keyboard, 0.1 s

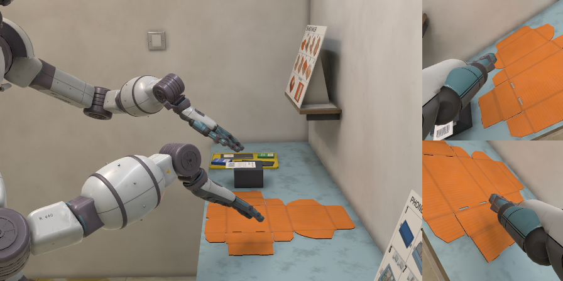R -4 558 1217, -3 100 -3, 88 5 47, 33, tips 72 128 91, 37 174 124, 6 190 126. L -41 449 1606, -4 100 0, -100 -4 -3, 33, tips 73 -128 92, 37 -174 124, 6 -189 126. Base. Camera 1388, -1 24 97, 100 3 0

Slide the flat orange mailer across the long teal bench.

R> f3 index 0 2 -3 L> d1 f21 w6 e1
